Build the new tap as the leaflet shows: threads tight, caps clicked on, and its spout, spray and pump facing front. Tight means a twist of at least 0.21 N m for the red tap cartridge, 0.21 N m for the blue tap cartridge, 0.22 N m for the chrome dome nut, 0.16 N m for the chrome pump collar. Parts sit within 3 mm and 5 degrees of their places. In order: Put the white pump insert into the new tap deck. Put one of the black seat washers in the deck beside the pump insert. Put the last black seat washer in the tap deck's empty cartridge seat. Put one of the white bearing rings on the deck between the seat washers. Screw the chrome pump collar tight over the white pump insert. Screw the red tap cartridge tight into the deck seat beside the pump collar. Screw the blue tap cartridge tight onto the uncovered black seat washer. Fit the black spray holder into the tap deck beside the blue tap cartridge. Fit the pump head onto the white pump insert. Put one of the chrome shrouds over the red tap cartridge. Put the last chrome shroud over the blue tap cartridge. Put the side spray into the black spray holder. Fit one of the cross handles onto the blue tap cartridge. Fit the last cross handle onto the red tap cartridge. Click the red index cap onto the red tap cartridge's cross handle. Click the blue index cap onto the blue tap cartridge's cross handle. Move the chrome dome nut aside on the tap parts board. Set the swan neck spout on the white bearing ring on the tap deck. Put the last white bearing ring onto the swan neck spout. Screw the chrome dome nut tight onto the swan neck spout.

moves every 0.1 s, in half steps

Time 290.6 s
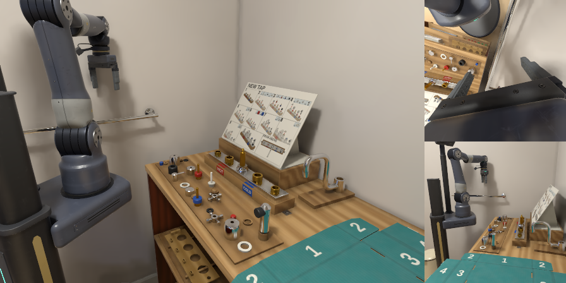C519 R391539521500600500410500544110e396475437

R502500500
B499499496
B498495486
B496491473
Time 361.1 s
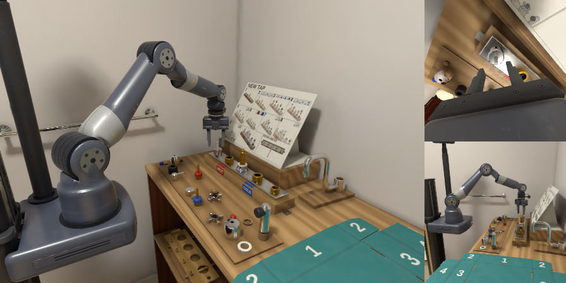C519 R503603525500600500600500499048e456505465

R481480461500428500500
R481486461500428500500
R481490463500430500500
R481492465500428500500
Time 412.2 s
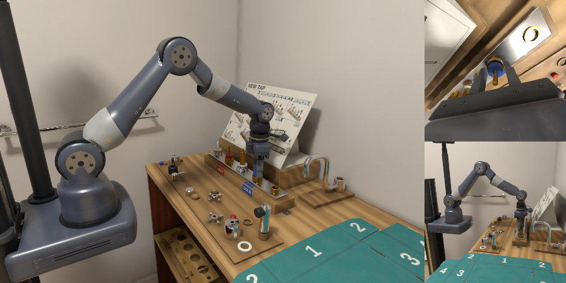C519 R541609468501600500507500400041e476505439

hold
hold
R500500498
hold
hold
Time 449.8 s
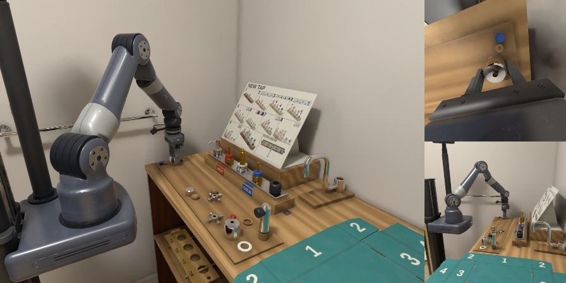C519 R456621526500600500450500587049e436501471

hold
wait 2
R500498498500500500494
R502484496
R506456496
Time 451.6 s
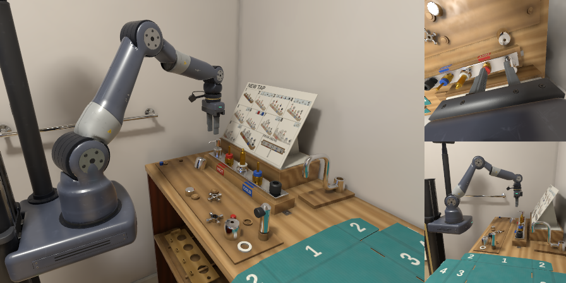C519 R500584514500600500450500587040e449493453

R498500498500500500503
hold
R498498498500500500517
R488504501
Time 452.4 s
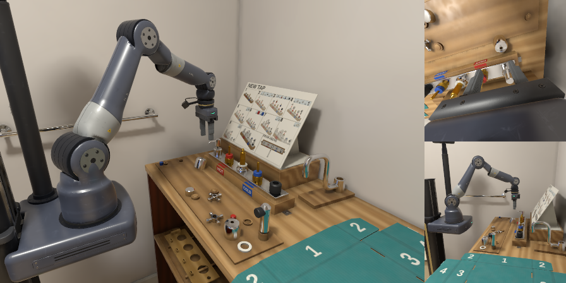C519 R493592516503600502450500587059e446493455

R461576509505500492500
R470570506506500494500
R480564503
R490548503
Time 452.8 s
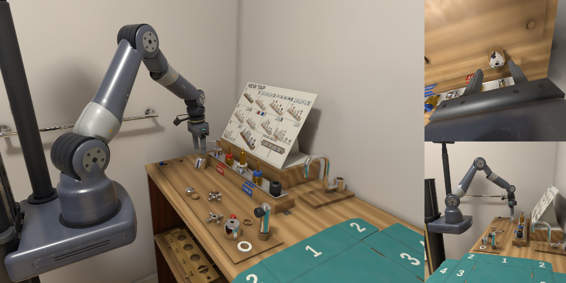C519 R486608518507600504450500587059e446496460

R496536500
R500520498
hold
hold
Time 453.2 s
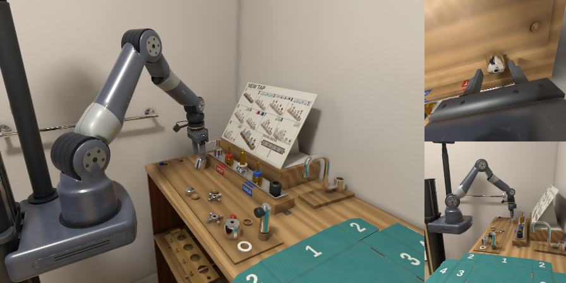C519 R485613518507600504450500587059e447498462

hold
hold
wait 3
R502522498
R502544500
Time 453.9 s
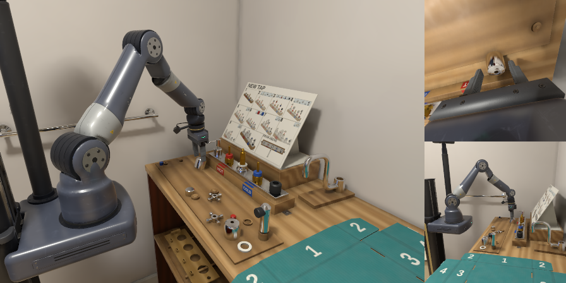C519 R486617518507600504450500587059e447499463

R502542500
R502526500
R502512498
R500502498
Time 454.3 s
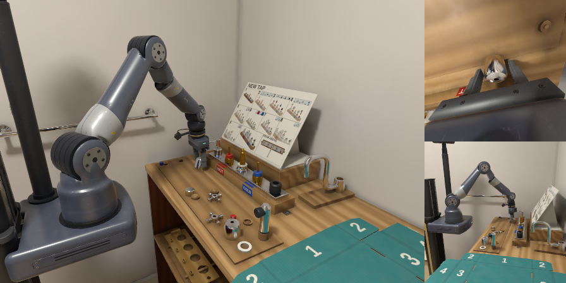C519 R486622519507600505450500587059e450503466

hold
hold
R500498498500500498483
hold
hold
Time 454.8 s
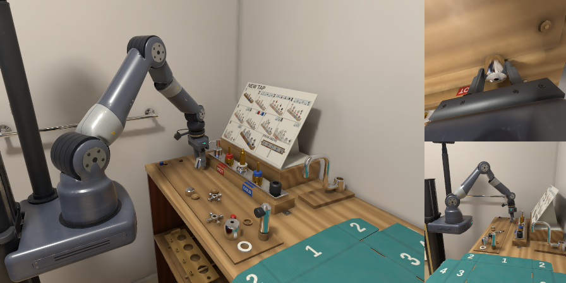C519 R486622519508600504450500587046e449503466

hold
R500494496
R498474496502500502494
R498448494502500500500
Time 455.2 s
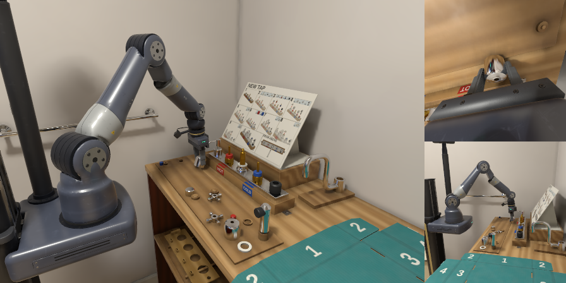C519 R486618518507600505450499587046e449501465

R505422492502500496500
R515410491504500494500
R529404488507500487500
R543410485511500483500
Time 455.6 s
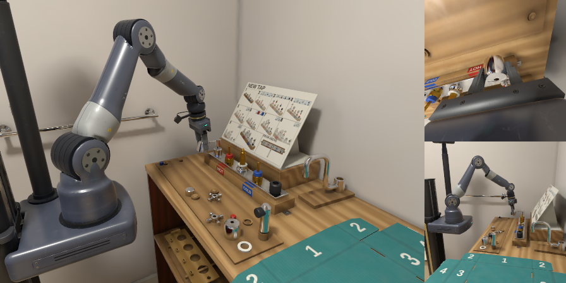C519 R491599516515598509450500587046e444492456

R557418484513500479500
R567426481513500479500
R577434480513500479500
R583452478511500479500
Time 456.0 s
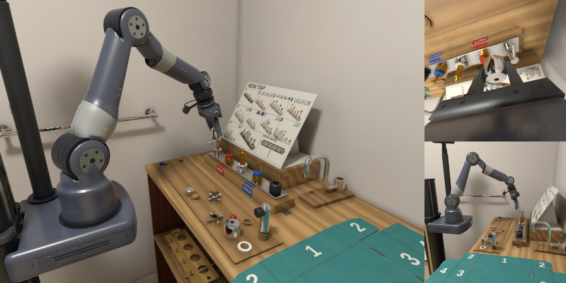C519 R504585513528594517450499587046e442486446

R575496480509500483500
R561538483505500490500
R537560489504500494500
R516564493
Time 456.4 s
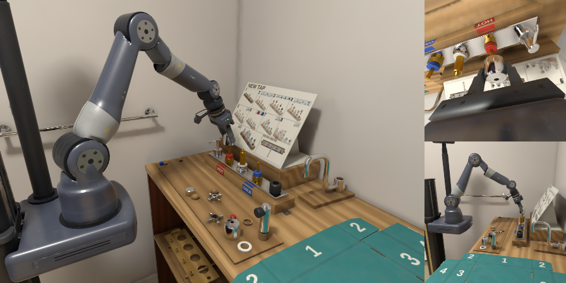C519 R518593510536591522450499586046e448489447

R504552496
R500536498
R498518498
hold
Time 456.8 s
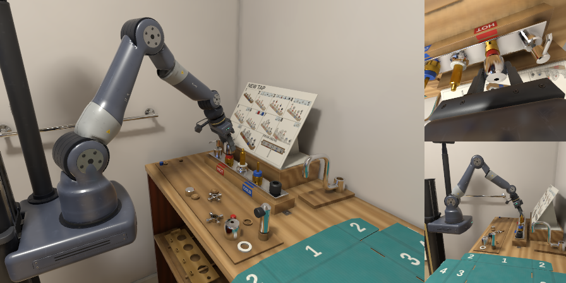C519 R518600510536591522450499586046e451492450

hold
hold
R500500496
R498502496
R498504496
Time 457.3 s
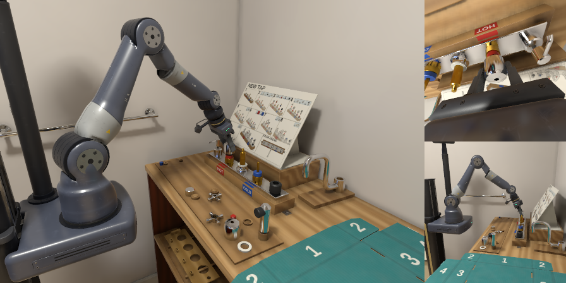C519 R518600509536591522450499586046e451492450

R498506498
R500508498
R500508498
R500508498
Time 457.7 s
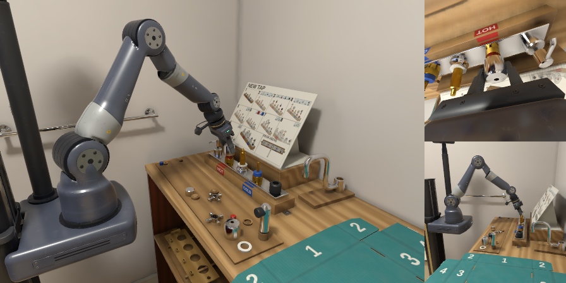C519 R518602509536591522450499586046e452493450

R500508498
R500508498
R498508498
R498508498
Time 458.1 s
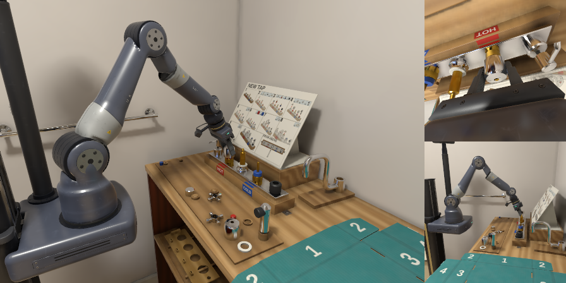C519 R518605510536591522450499586046e453494451

R500508498
R500510498
R500508498
R498508498
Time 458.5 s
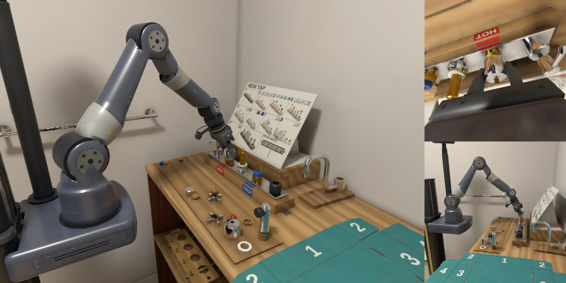C519 R518607510536591522450499586046e454495452

R498508498
R500510498
R500510498
R500508498
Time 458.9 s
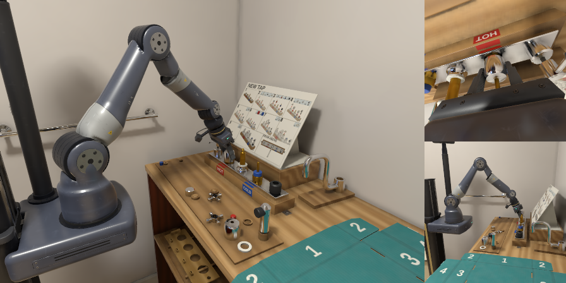C519 R518609510536591522450499586046e455496453

R498508496
R498506496
hold
hold
R500500498500500500513
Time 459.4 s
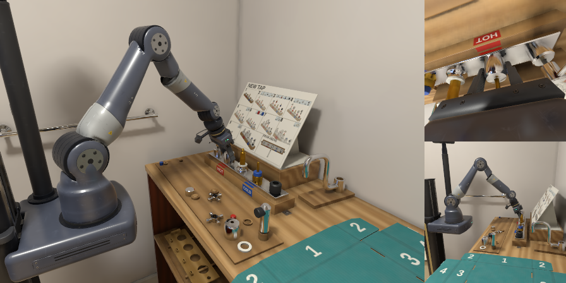C519 R518611510537590522450500586046e455497454

hold
hold
hold
R493484492
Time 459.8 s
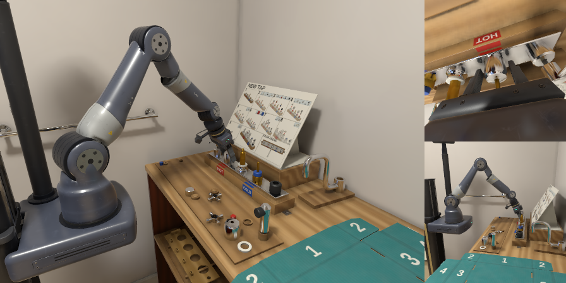C519 R518611510537591522450500586059e455497454

R485460483
R475440466498500502500
R474434442496500504500
R478442417496500506500
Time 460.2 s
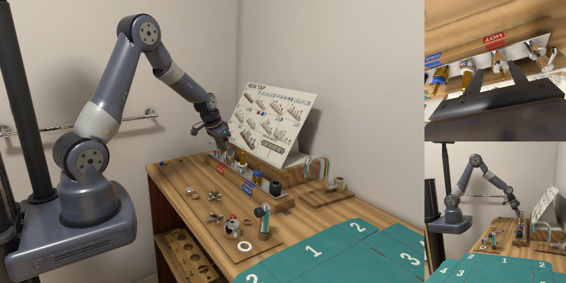C519 R514600502535591520450500586059e448489445

R485462401495500510500
R492482390495502512500
R498498390493502513500
R502506388491500513500
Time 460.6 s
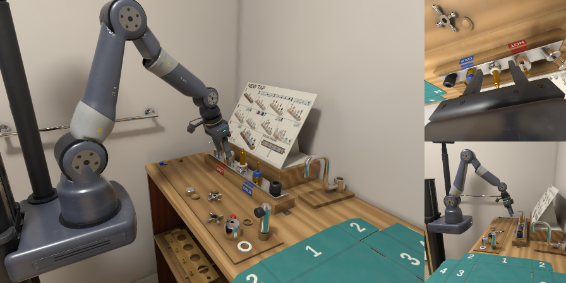C519 R511595479528595517450499587059e444482432

R504512387491500513500
R504512389491500513500
R506512387491500515500
R504512387491500515500
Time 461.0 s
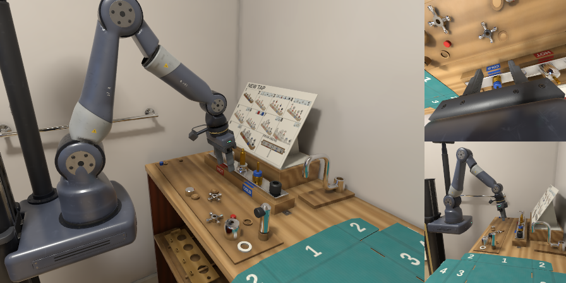C519 R512597455518598511450499587059e445481424

R504512387491500515500
R504512389491500513500
R506512389491500513500
R506516389491500511500
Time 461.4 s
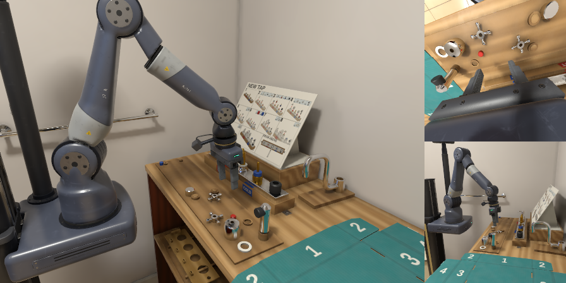C519 R513600431507600505450499587059e449482417

R506520389493500511500
R505526401493500509500
R504532417494500506500
R504536444
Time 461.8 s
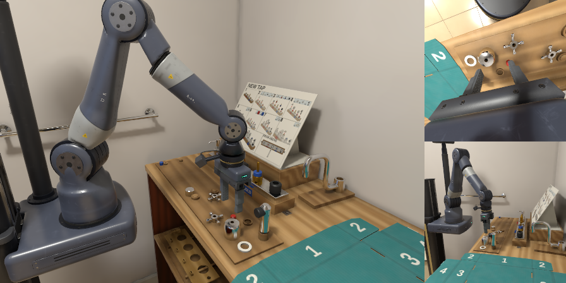C519 R514605411501600502450499587059e456485410

R504538470
R501528490
R500514496
hold
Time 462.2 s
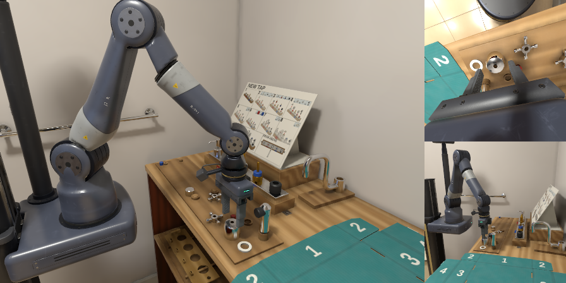C519 R514612405500600501450499586059e461488408

hold
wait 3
R498500502
hold
hold
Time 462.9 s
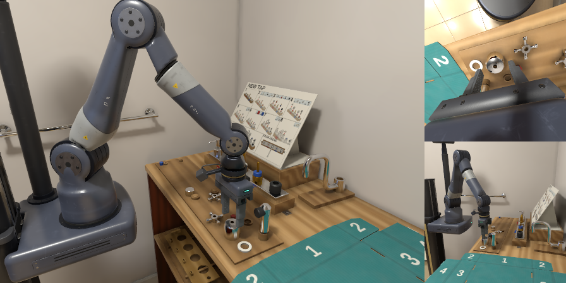C519 R514612405500600501450500587059e461487408

hold
R500522500
R500544500
R498542500
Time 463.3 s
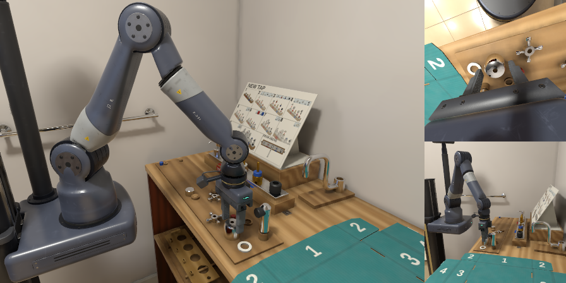C519 R514618405500600501450500587059e464490408

R498528500
R498514500
hold
hold
R500498500498500500483
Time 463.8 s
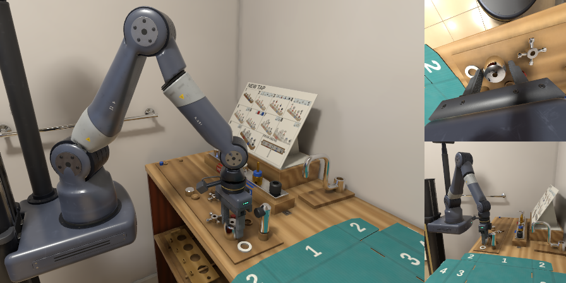C519 R514621405500600501450500587059e467492407

hold
R498500500
hold
hold
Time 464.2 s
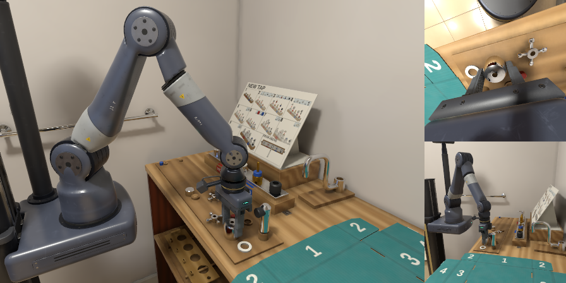C519 R514621405500600500450500587047e467492408

hold
R500494500
R502472506500500500494
R507446516
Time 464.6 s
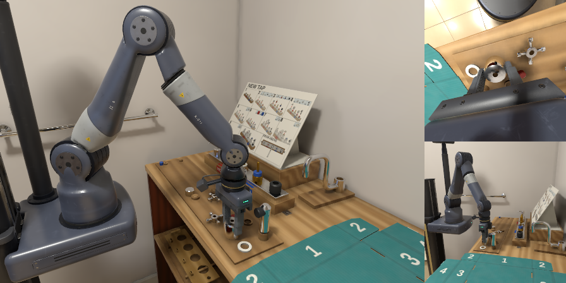C519 R514619406500600500450500587046e465490408

R515430537
R524426558
R529430572
R532434578
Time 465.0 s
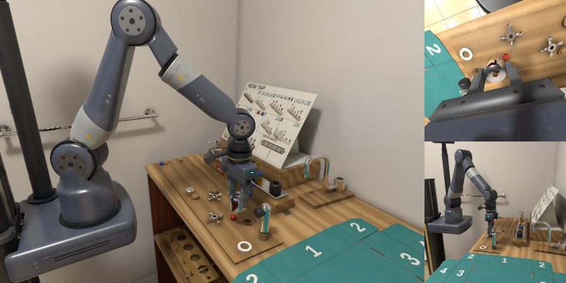C519 R520603417500600500450501587046e458486413

R534436582
R534440582
R534442582
R534442582
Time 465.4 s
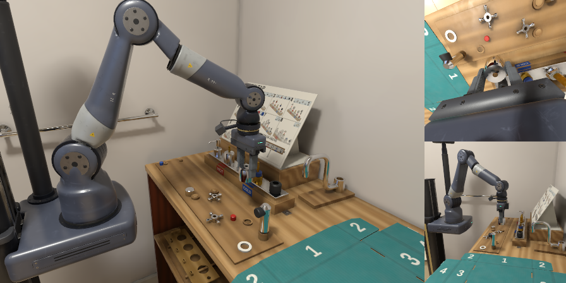C519 R527590435500600500450501587046e457486420

R534440584
R534444584
R536460586
R537482588
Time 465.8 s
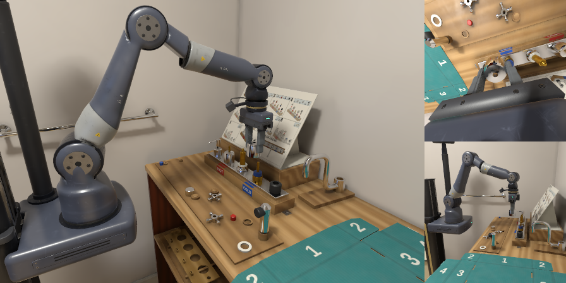C519 R536578454500600500450500587046e461489428

R532524576
R524562558
R514580533
R507576514
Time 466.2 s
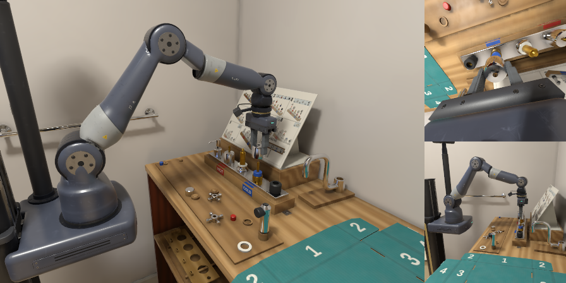C519 R541587467500600499450500587046e469498436

R500560502
R498540500
R498520498
hold
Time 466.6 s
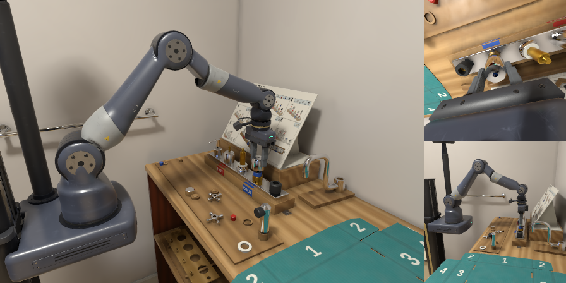C519 R541599469500600500450500587046e473501437

hold
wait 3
R498496496
hold
hold
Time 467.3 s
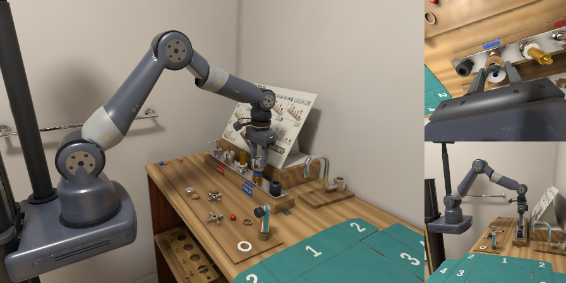C519 R541599468500600500450500587046e472501437

hold
R498500498
R498502498
R498504498
R498506498
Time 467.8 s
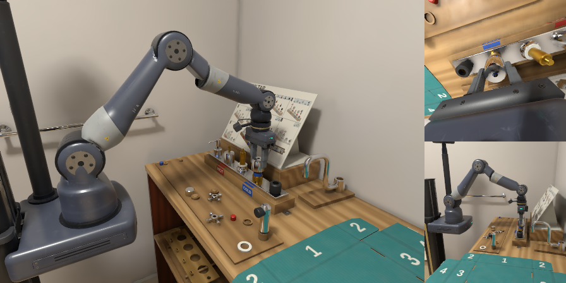C519 R541600468500600500450500587046e473501437

R498508498
R498508500
R498508500
R498508498
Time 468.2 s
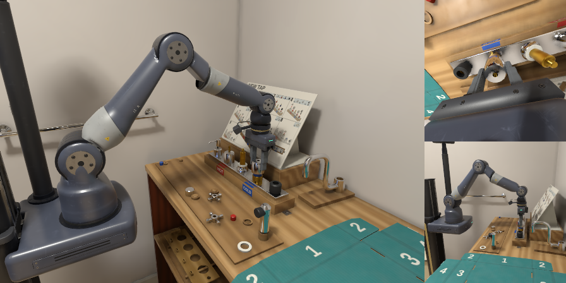C519 R541602468500600500450500587046e473502438

R498508498
R498508498
R498508498
R500510498
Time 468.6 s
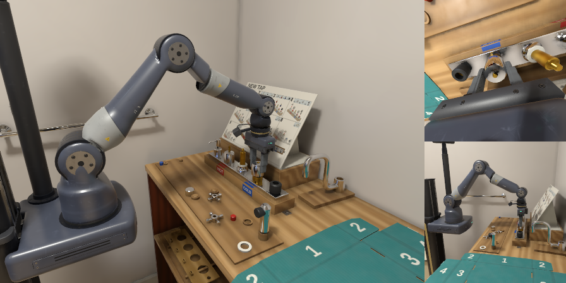C519 R541605468500600500450500587046e474503438

R500510498
R498508498
R498508498
R498508500
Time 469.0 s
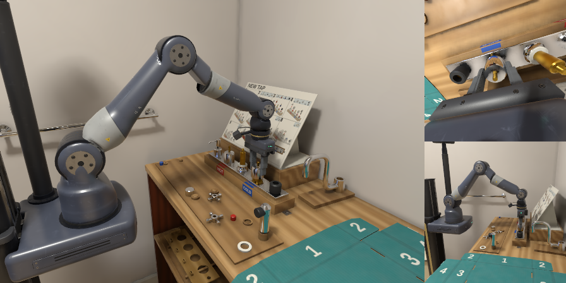C519 R541607468500600500450500587046e475504438

R500508500
R498508498
R498508498
R498508498
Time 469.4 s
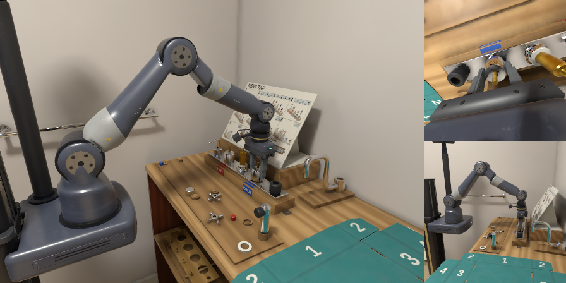C519 R541610468500600500450500587046e476505439

R500506498
hold
hold
hold
R498500498500502500510
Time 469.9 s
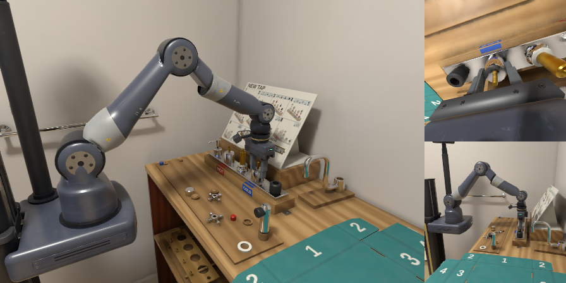C519 R541610468500600500450500587046e476505439

hold
hold
hold
R498484498
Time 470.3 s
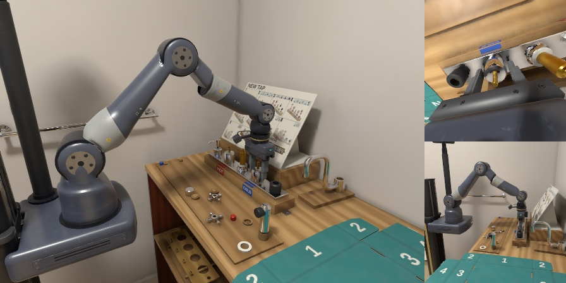C519 R541610468500600500451500587056e476505439

R498458496
R497434488
R498418474
R497418454
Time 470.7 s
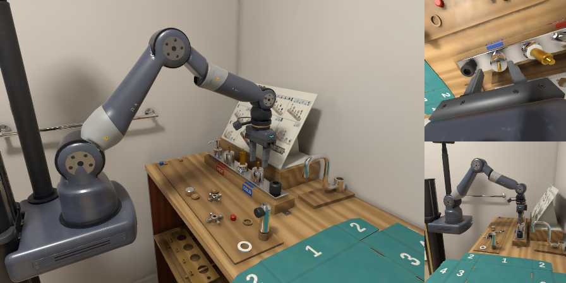C519 R541595464500600500451500587056e472500436

R493428430
R492450414500502500500
R493468402
R493484398500502500500
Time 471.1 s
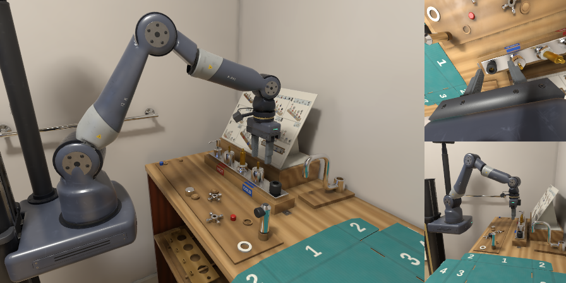C519 R540586445500600500451500587056e465492426

R490496396500502500500
R490502396500502500500
R490506396498504500500
R490508396
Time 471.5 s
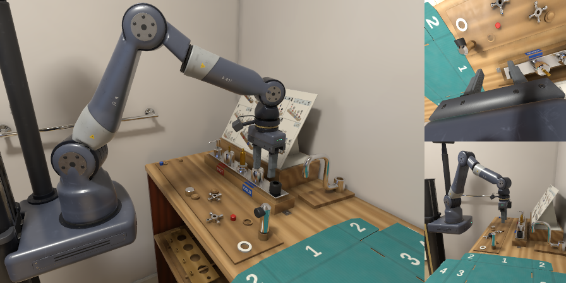C519 R538586422500600500453500589056e462489416

R491512402500502500500
R494518412
R493528426
R494532448
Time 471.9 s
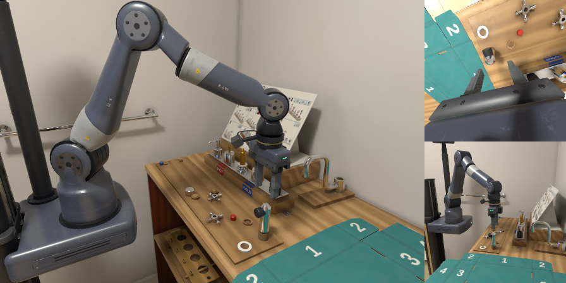C519 R536592404500600501454500589056e463489408

R498534474
R499526490
hold
R498500500
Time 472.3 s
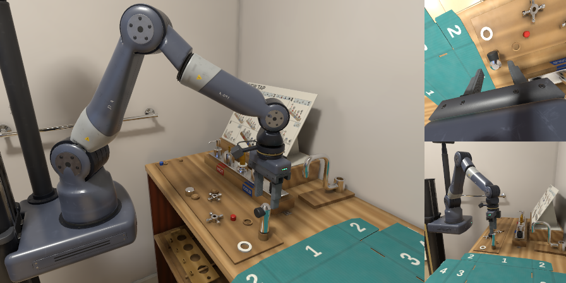C519 R536596402500600500454500589056e465490407

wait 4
R500500502
hold
R498500500
hold
hold
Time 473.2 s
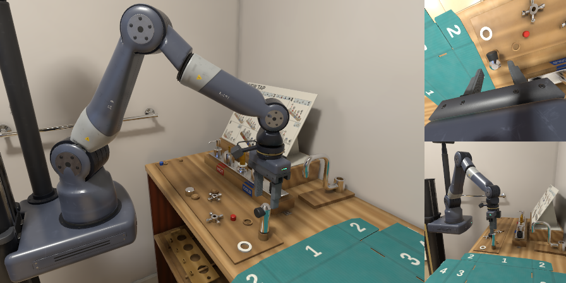C519 R536596402500600500454500589056e465490407

R500522500500500500486
R500544500
R498546500
R498538498
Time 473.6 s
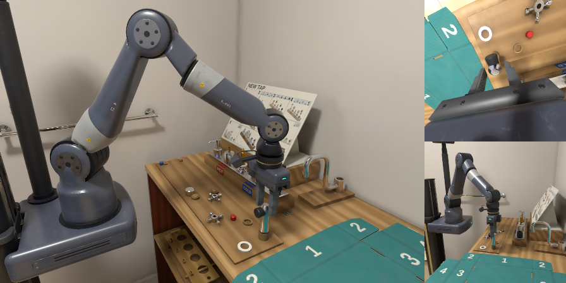C519 R536604402500600500454500589042e469493407

R498526498
R498518500
R500508500
hold
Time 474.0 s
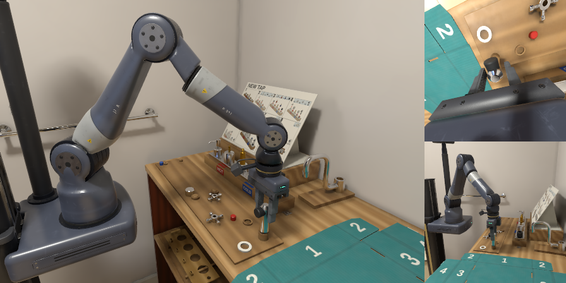C519 R536608402500600500454500589042e471495407

hold
hold
R498498500500500500460
R498498500500500500460
R498500500500500500461
